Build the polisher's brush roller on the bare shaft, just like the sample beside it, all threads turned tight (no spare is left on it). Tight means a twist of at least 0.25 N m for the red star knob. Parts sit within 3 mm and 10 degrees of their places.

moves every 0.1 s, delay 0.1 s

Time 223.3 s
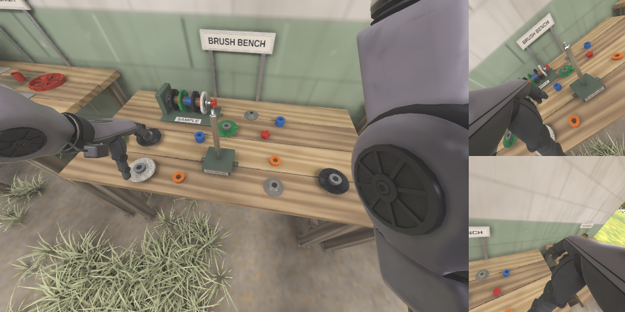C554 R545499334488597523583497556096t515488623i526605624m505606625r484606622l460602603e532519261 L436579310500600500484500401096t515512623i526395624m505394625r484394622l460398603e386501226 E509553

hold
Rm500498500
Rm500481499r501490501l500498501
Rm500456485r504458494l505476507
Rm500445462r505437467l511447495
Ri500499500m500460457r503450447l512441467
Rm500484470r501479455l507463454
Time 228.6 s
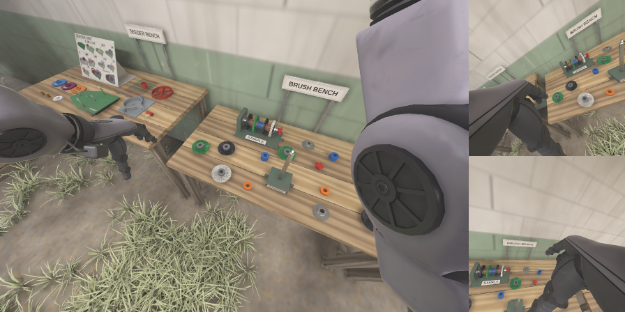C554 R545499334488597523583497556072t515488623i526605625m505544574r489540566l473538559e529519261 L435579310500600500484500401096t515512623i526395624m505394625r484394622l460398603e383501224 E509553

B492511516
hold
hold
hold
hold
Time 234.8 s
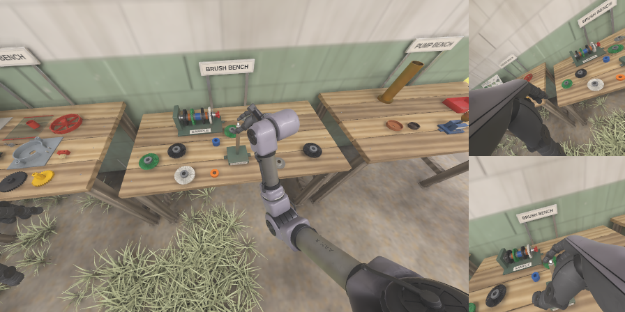C555 R501606362430570517532509594036t515511625i524581626m505544575r489540566l473537560e537635280 L401578258500600500546500411096t515512623i526395624m505394625r484394622l460398603e411501161 E473555

R510509500500501500500
R520519501500502500500
R530528502500503500500
R535532502500503500500
R538535502500504500500
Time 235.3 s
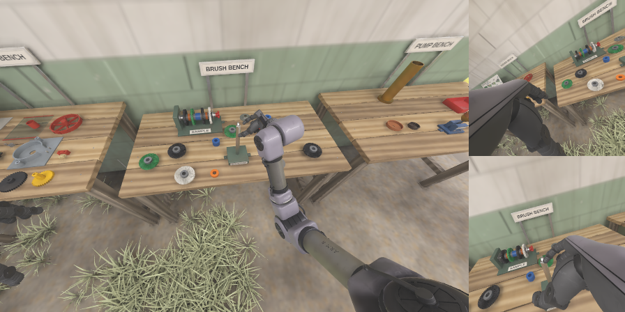C555 R510615363431570519535509593036t515511625i524581626m505544575r489540566l473537560e554642276 L401578258500600500546500411096t515512623i526395624m505394625r484394622l460398603e411501161 E473555

R539536502500504500500
R539537502500504500500
R539536502500504500500
R539536502500504500500
R539536502500504499500
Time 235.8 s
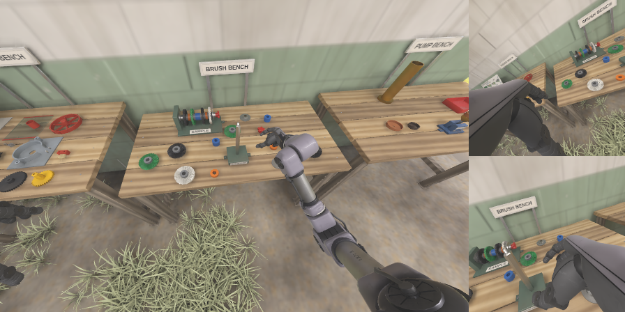C555 R531634364433570524541509591036t515511625i524581626m505544575r489540566l473537560e587643266 L401578258500600500546500411096t515512623i526395624m505394625r484394622l460398603e411501161 E473555

R539536502500504499500
R539536502500504500500
R539537503500504500500
R540537503500504500500
R539536502500504500500
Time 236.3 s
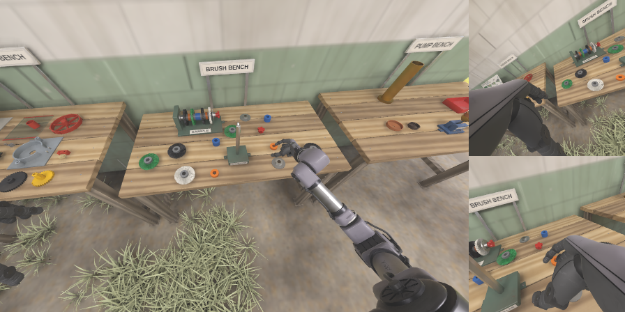C555 R551654365435570528548509588036t515511625i524581626m505544575r489540566l473537560e610634257 L401578258500600500546500411096t515512623i526395624m505394625r484394622l460398603e411501161 E473555

R539536502500504500500
R537535502500504499500
R534533502500504499500
R529527501500503500500
R524522501500503500500
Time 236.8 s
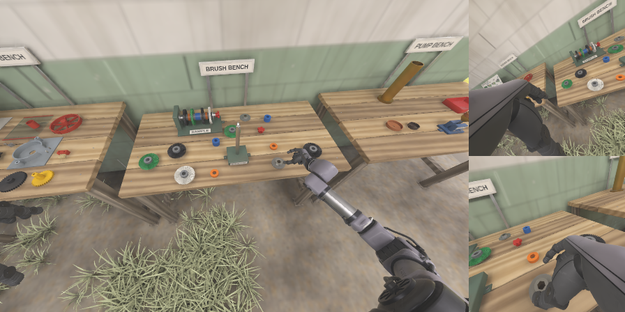C555 R571672367437571532553509584036t515511625i524581626m505544575r489540566l473537560e617630253 L401578258500600500546500411096t515512623i526395624m505394625r484394622l460398603e411501161 E473555

R514513501
hold
hold
hold
hold
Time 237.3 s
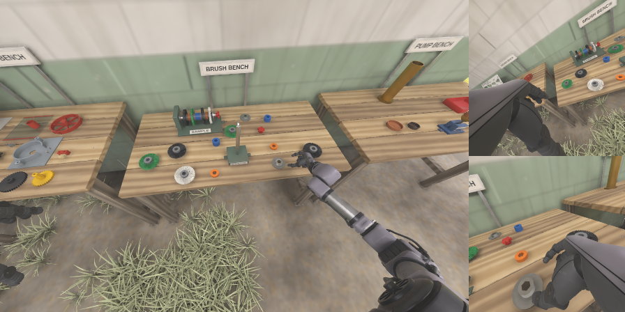C555 R576676367438571534555509583036t515511625i524581626m505544575r489540566l473537560e617630252 L401578258500600500546500411096t515512623i526395624m505394625r484394622l460398603e411501161 E473555

R492505504t500502500i500498500
R483511507t500508499i499491499m500500499r500500499l500500499
R474518510t500500499i500499500r500499500
R474521510t500499500i500501500
R479520508r500500501
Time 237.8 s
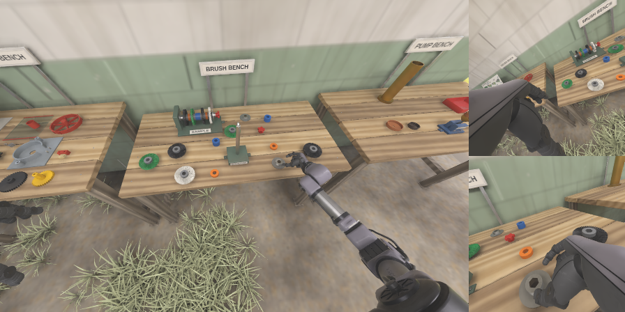C555 R567683371438571534555509583032t515514624i523578625m505544574r489540566l473537559e603640254 L401578258500600500546500411096t515512623i526395624m505394625r484394622l460398603e411501161 E473555

R487516505l500500501
R494510503
hold
hold
hold
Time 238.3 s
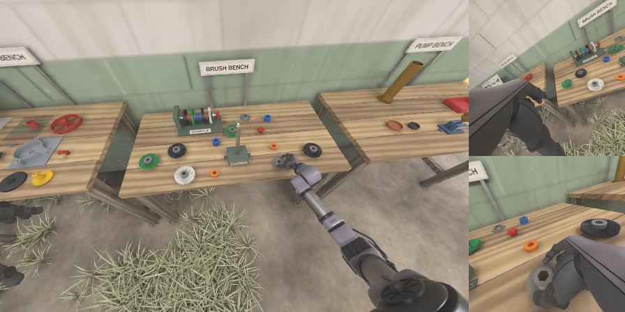C555 R563687372438571534555509583034t515513624i523579625m505544574r489540567l473537560e596643255 L401578258500600500546500411096t515512623i526395624m505394625r484394622l460398603e411501161 E473555

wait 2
R501501500
R501503500
R500504500
R499503500
R500503500
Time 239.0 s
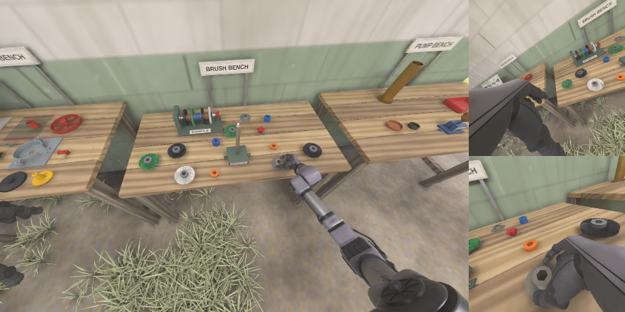C555 R563689372438571534555509583034t515513624i523579625m505544574r489540567l473537560e596643255 L401578258500600500546500411096t515512623i526395624m505394625r484394622l460398603e411501161 E473555

R501503500
R500503500
R500503500
R500504500
R500504500
